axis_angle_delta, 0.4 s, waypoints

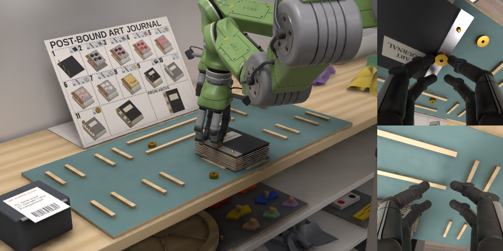R 559 -107 85, 0 0 -100, 27 -96 0, 32, tips 19 -24 147, 18 24 146, -18 24 146, -18 -24 147. L 412 51 67, 11 4 -99, -42 91 -1, 18, tips 19 18 148, 18 -15 147, -18 -13 147, -18 15 147. Base. Camera -495 939 626, 69 -62 -38, -67 -74 -2

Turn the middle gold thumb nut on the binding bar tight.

right position: 0.0 0.0 0.0; gripper: 3.2; thumb: 0.0 0.0 0.0; index: 0.0 0.0 0.0; middle: 0.0 0.0 0.0; ring: 0.0 0.0 0.0
left position: -0.1 0.1 -0.6; rotation: 0.86 0.50 -0.08 0.3; gripper: 0.0; thumb: 0.0 -2.9 -1.5; index: 0.0 3.4 -1.9; middle: 0.0 3.3 -2.0; ring: 0.0 -3.4 -1.9
base: 0.0 0.0 0.0
